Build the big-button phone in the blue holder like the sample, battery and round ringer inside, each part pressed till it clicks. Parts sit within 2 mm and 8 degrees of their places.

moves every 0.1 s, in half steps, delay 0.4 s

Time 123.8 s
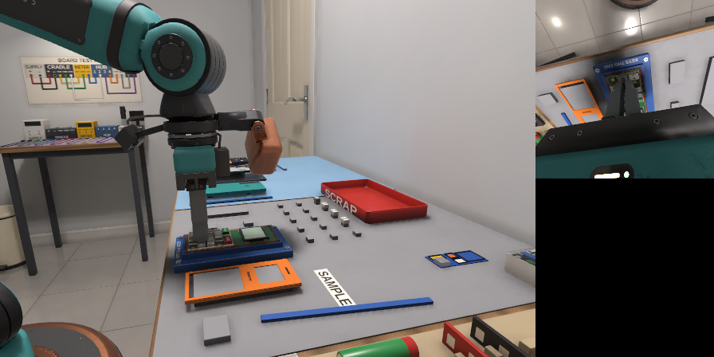C514 R473546350500600500476500597005

R561482527500500500521
R593490540
R612494547
R618496550
R619498551
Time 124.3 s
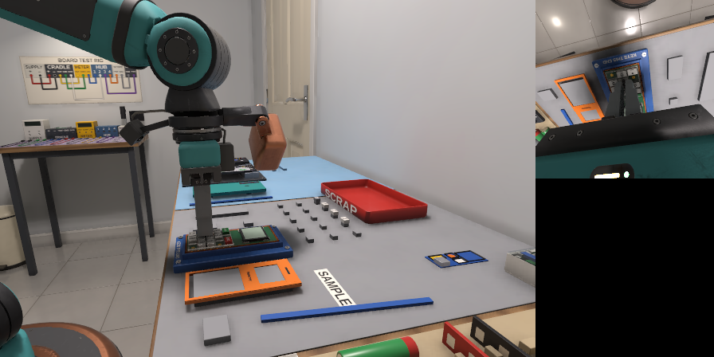C514 R478544352500600500476500597007

R619502551
R619504551
R615506549
R610506548
R593510540
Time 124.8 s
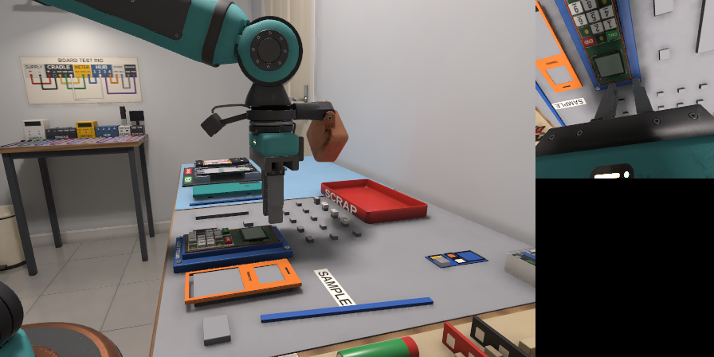C514 R504544363499600499476500597026

R571514532
R541510519
hold
hold
R497498499
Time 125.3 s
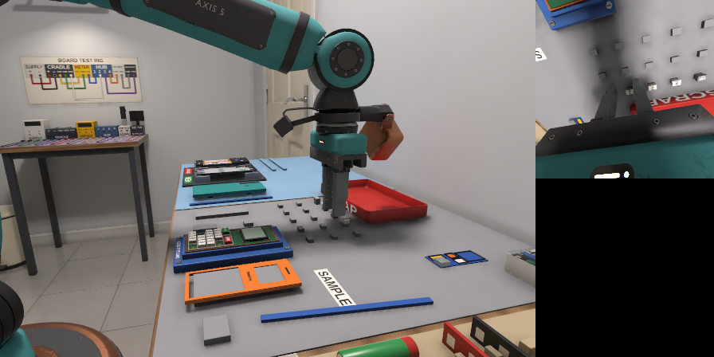C514 R528546373499600499476500597026

hold
R499502498
R499508498
R499516498
R498516501
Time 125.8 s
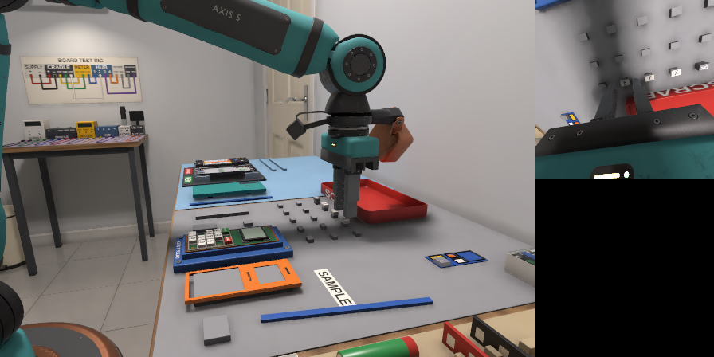C514 R530547374500600500476500597026

hold
R498500501
hold
R499498498500500500487
hold
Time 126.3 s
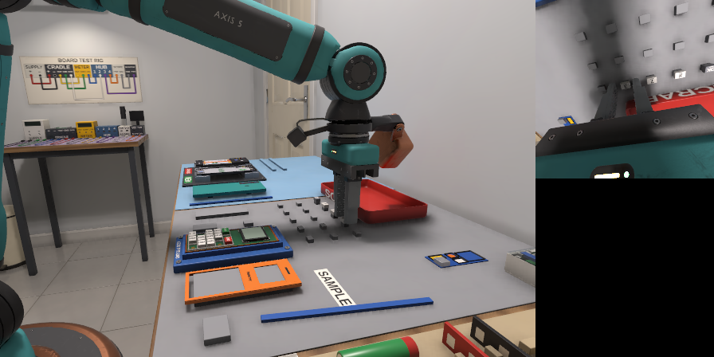C514 R530550374500600500476500597026

hold
R498498501
hold
hold
hold
R497488499
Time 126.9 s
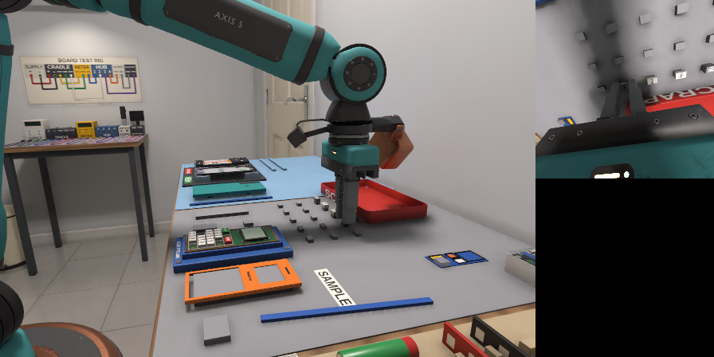C514 R530550374500600500476500597014

R493478497
R472468487
R448466474
R421470459
R402476449
R393486446
R389490443
R392492444500500500500
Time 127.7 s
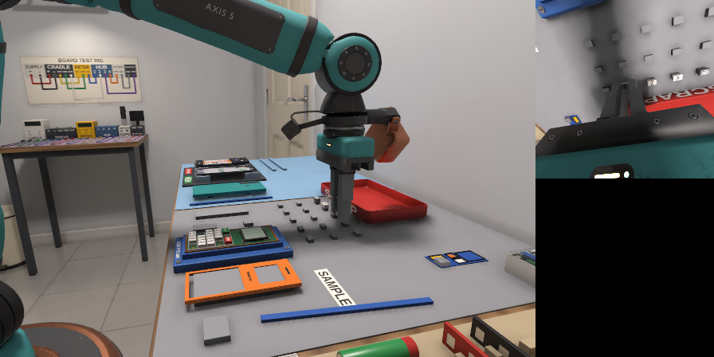C514 R524545371500600500476500597014

R391494442
R393496446
R397500448
R413502454
R432504465
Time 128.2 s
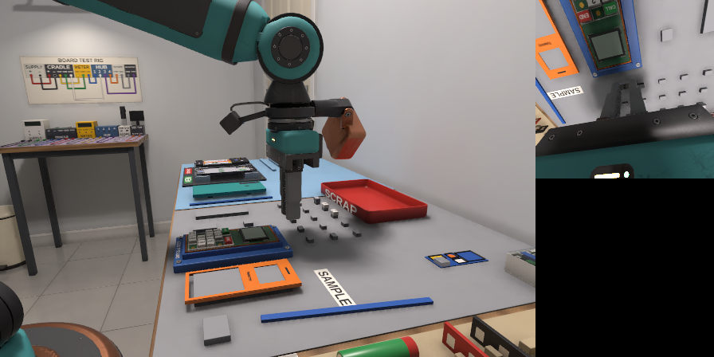C514 R501542359500600500476500597014

R460502478
R480500491
hold
hold
hold
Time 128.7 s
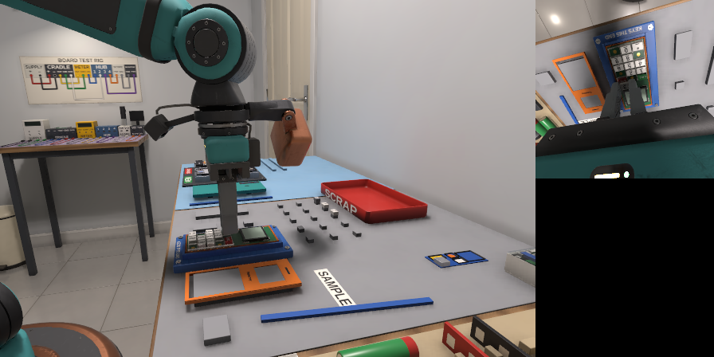C514 R481543348500600500476500597014

hold
R498504501
R498510501
R498514501
R500512500
hold
R497502499500500500506
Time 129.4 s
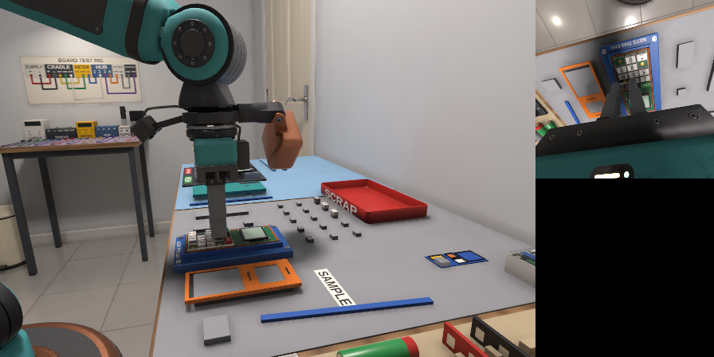C514 R480544348500600500476500597014

hold
hold
hold
hold
hold
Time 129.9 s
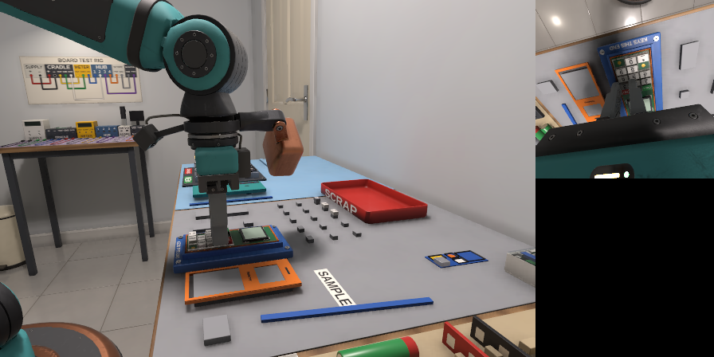C514 R480546348500600500476500597020

R500494500
R500490500
R498490501
R498492501
hold
R498498501500500500487
hold
